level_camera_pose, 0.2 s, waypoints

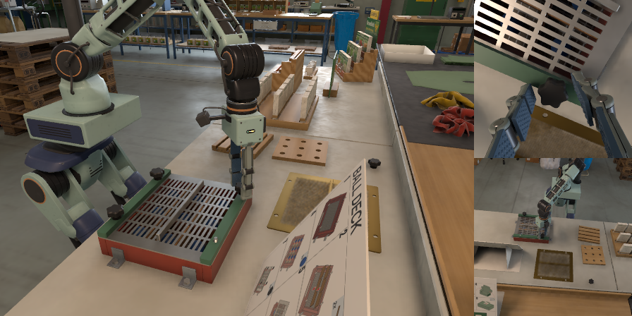R 10 409 654, 0 100 0, -37 0 93, 50. Base. Camera 500, 0 46 89, 100 0 0
R503602413500600500463500593050 B500500500

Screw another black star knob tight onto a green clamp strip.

R503602413500600501425500566050
